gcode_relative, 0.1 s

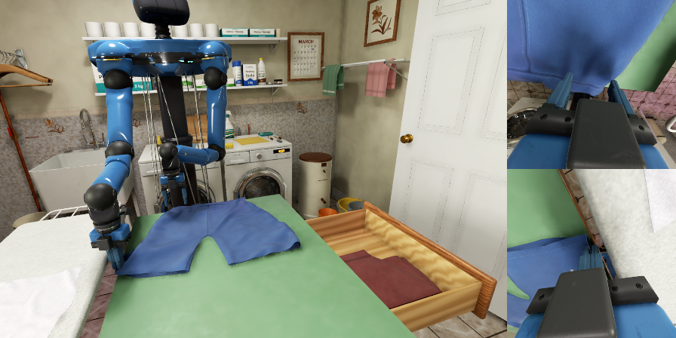R 648 -238 192, 0 0 -100, -27 -96 0, 3. L 329 -50 219, 3 -1 -100, -10 -99 0, 68. Base. Camera 1401 -31 697, -90 29 -32, 32 95 -4

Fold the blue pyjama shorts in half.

T1 G91 G1 X1.4 Y4.6 Z0.2 A0.0 B0.0 C0.0 S1.1
M100 (base) -2.4 -4.7 0.0
